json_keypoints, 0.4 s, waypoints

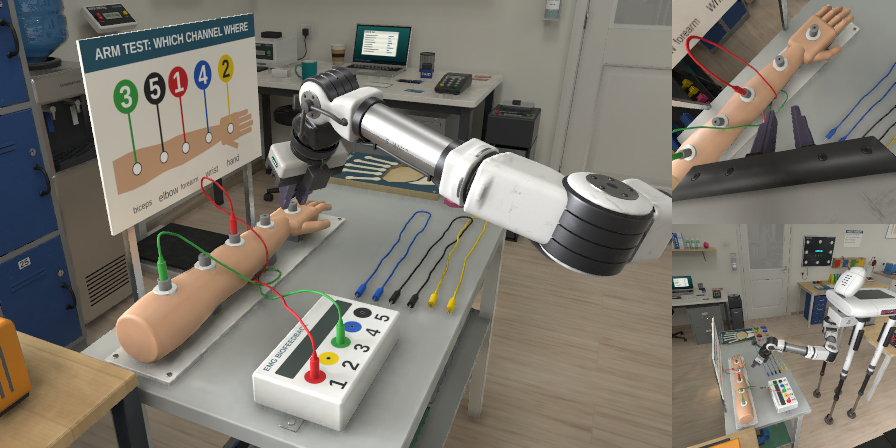R 865 218 181, 48 -25 -84, -45 -90 1, 21. Base. Camera 349 920 540, 48 -77 -42, -85 -53 0
{"arm": {"points": [807.3, 247.9, 282.4, 874.0, 236.7, 181.1, 855.6, 199.8, 181.5]}, "base": [0.0, 0.0, 0.000]}

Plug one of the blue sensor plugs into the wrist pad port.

{"arm": {"points": [812.3, 210.1, 292.6, 847.3, 203.3, 176.2, 818.6, 173.6, 176.6]}, "base": [0.2, -0.1, 0.000]}
